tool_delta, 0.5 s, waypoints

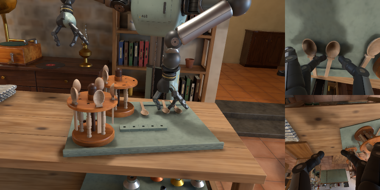R -363 170 1100, 2 90 -43, 100 -2 1, 44, tips 0 -32 144, 23 103 129, 0 30 147, -23 103 129. L 126 412 962, -1 99 16, -99 1 -16, 31, tips 0 25 145, 23 -99 133, 0 -23 147, -23 -100 131. Base. Camera 451, 2 35 94, 100 -6 0

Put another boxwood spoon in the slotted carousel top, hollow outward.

R500500500500500500501t500499500i500500500m500500500r500500500 L500498496500500500499t500500500i500497497m500500500r500497497 B500500500
